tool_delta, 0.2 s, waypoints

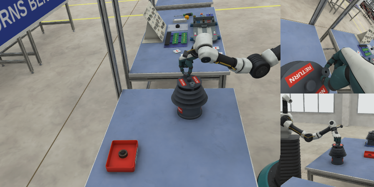R 163 697 1189, 0 100 -1, -60 0 80, 11, tips 15 29 124, 16 65 125, 7 45 63, -10 43 56, -22 41 51. Base. Camera 923, -7 56 83, 99 12 0

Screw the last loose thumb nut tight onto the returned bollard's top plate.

R499500500500499549489t502512497i501488496m500500500r500500500l500500500 B500500500
